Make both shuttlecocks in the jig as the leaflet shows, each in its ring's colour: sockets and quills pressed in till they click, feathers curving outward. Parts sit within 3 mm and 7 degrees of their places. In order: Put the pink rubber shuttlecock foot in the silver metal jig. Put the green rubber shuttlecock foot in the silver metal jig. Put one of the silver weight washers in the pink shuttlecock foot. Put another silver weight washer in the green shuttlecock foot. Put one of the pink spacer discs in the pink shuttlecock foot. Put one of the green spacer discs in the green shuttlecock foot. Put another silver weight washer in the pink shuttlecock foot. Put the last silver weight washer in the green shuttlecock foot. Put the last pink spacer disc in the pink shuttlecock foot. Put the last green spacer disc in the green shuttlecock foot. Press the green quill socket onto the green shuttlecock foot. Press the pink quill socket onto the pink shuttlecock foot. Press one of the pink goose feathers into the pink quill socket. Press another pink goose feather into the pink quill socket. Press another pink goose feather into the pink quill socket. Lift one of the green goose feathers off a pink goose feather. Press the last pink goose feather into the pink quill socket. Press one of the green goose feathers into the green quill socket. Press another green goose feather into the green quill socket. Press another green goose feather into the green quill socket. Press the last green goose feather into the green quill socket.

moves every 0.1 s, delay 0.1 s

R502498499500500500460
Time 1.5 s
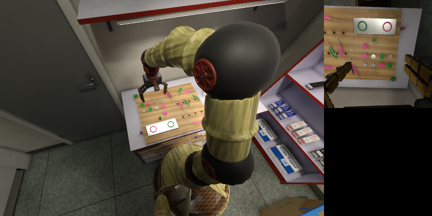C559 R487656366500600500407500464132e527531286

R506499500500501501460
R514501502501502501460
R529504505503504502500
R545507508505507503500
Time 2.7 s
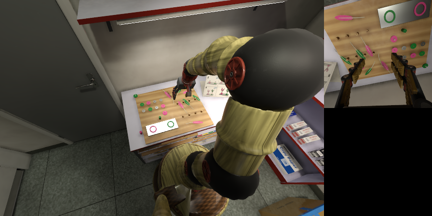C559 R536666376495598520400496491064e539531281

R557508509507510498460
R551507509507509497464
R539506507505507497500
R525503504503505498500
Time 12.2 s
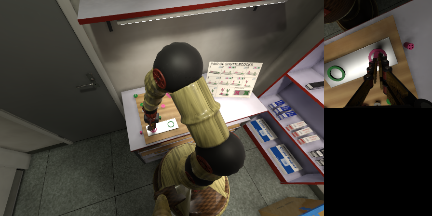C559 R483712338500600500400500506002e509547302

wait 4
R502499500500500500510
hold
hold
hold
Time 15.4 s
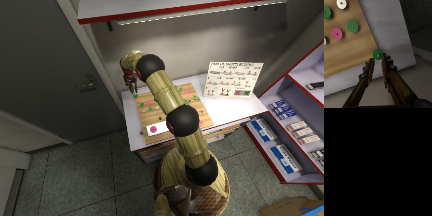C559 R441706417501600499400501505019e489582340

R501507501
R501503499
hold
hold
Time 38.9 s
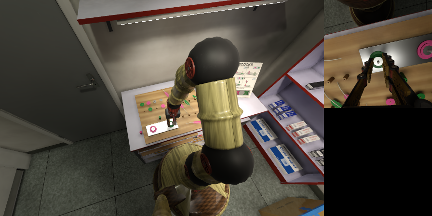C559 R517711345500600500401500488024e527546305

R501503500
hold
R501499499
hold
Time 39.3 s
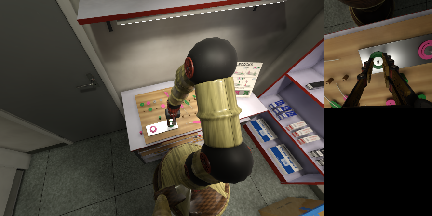C559 R517712346500600500401500489024e527547306

hold
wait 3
R501498499500500500510
hold
hold
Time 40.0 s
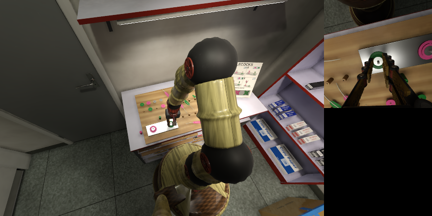C559 R517712345500600500401500488024e527547306

hold
R500499500
hold
hold
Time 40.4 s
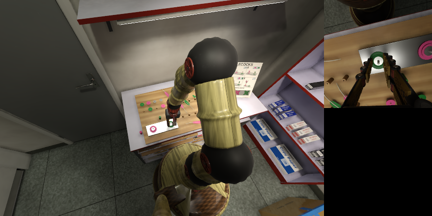C559 R517712346500600500401500488034e527547306

hold
R501498500
R501494499
R501489500500500501509
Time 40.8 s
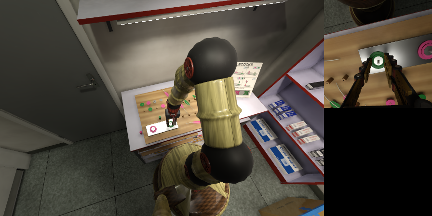C559 R517712346500600500401500488034e527546305

R498483507
R495480517500500500500
R489483533
R485490545
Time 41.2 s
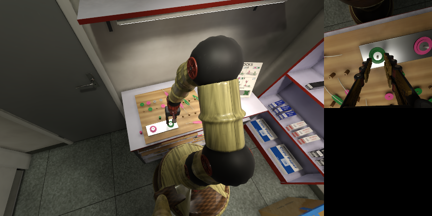C559 R515705351500600500401500488034e527544304

R483495551
R484496549
R485496547
R485497545
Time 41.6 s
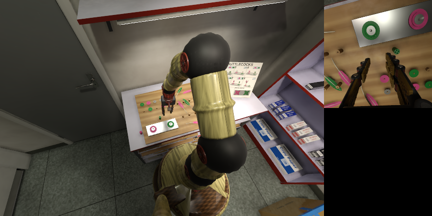C559 R508703370500600499401500488043e524549314

R487502540
R489507534
R493512521
R496512512
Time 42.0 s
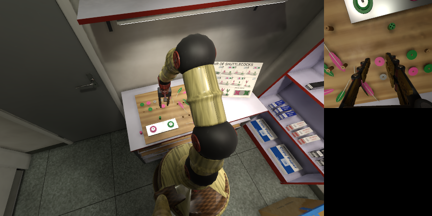C559 R503706386500600499401500488043e521555324

R500510503
R501506500
hold
R501500499
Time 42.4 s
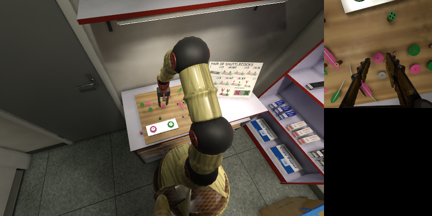C559 R502710388500600500401500488043e520557326

hold
hold
R501502499
R500506499
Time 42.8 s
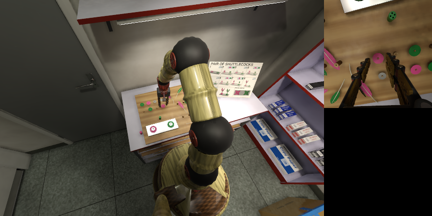C559 R502710388500600500401500488043e520558326

R500510499
R500511500
R501508499
R501504499501500500483
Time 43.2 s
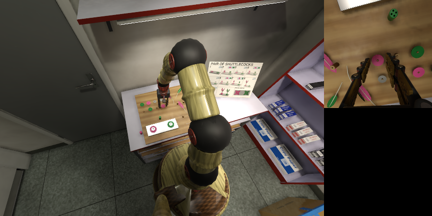C559 R502715388500600500401500488043e519561328

hold
hold
hold
hold
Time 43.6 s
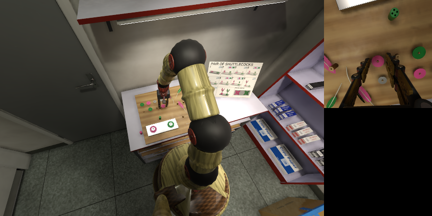C559 R502715388500600501401500488039e519561329

hold
hold
hold
hold
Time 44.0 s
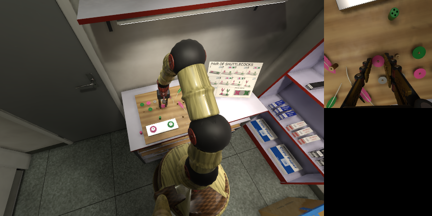C559 R502715388500600501401500488032e519561329

R501498500500500500492
hold
R501495499
R501492499
R500489498
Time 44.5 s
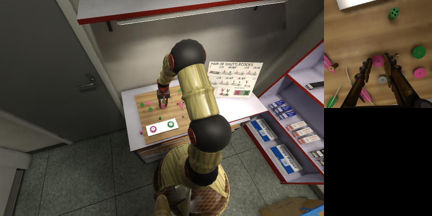C559 R502715388500600500401500488032e519560328

R499489496
R496487485
R492486473
R486486457
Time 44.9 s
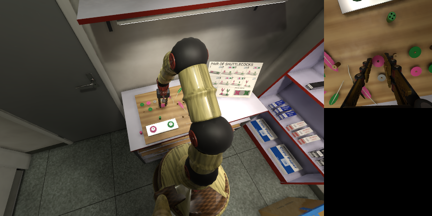C559 R501710384500600501401500489032e519555322

R482489446
R481491444
R482492448
R483492449
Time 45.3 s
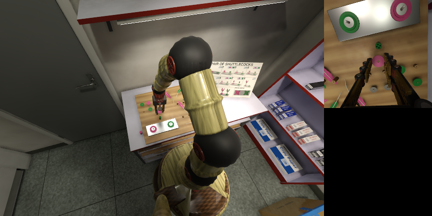C559 R494706364501600502401501488032e516548309

R483493447
R483495448
R484498452
R488502465
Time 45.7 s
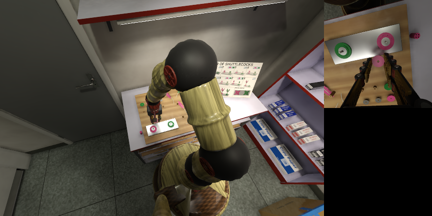C559 R486704344501600502401501488032e514544297

R493505477
R498506489
R500505496499500501500
R501502499
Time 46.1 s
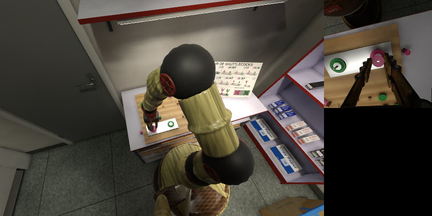C559 R483707335500600501401500488032e512545297

hold
hold
R501499500
hold
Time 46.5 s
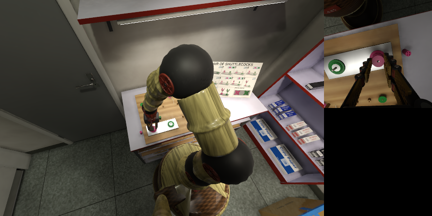C559 R483707335500600500401500488032e512545297

R502500501
R502501501
hold
R501501500
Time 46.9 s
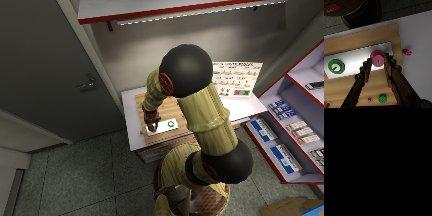C559 R483708336500600500401500488032e512545298

R501501500
R501502500
R501502500
R501503499
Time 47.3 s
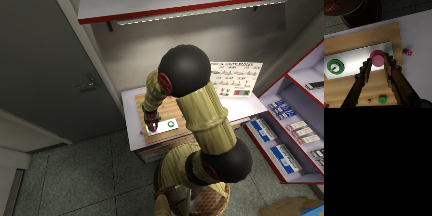C559 R483709336500600500401500488032e511546298

R501503499
R501503499
R501503499
R502503499
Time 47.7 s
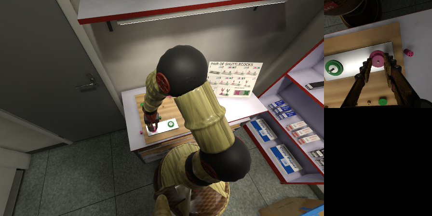C559 R483711336500600500401500488032e510547300

R502503500
R501501500
R501498499
hold
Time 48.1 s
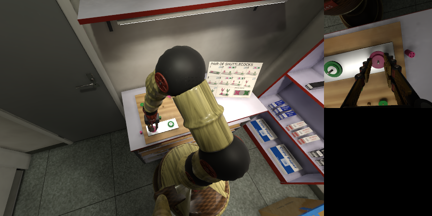C559 R483712336500600500401500488032e510548300

R501499500
R501499500
hold
hold
R501499499500500500510
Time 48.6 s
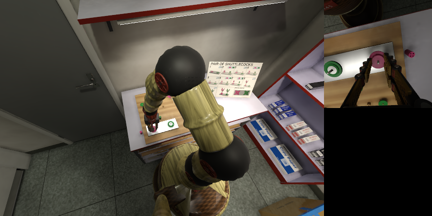C559 R483712336500600500401500488032e510548300

hold
hold
hold
hold
hold
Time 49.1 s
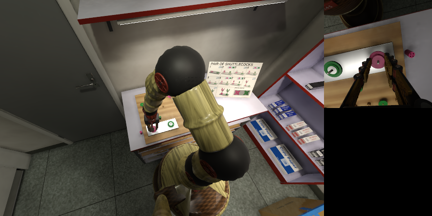C559 R483712336500600500401500488042e510548300

R501498500
R501495500
R501490500
R500485505
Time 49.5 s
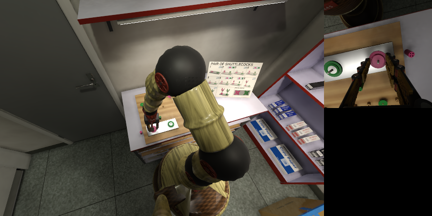C559 R483711336500600500401500488042e511547299

R499480512
R496481527
R493487543
R492493552
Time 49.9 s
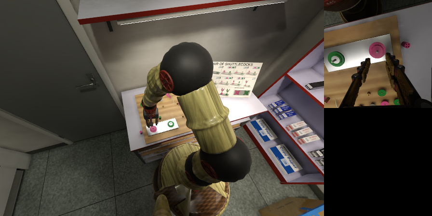C559 R481704347500600500401500488042e512546302

R492496553
R492497550
R493497548
R493500544
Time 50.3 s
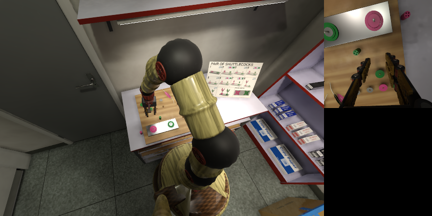C559 R478703367500600499401500488042e510551312

R494504539
R496510528
R498512516
R500512506
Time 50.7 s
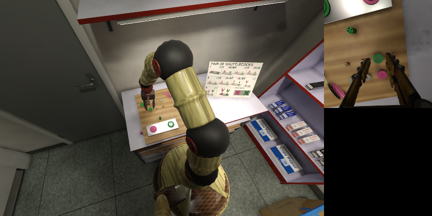C559 R476707379500600499401500488042e507557320

R501508501
R501504499
hold
hold
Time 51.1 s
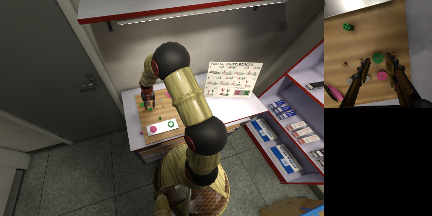C559 R475710380500600500401500488042e506559322

R502499499
R502502499
R502506499
R501509499
R501510500
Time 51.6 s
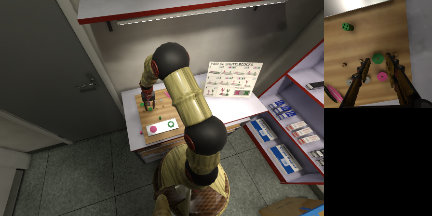C559 R476712380500600500401500488042e506560323

R501508500
R502504499500500500484
R501500499
R501499499
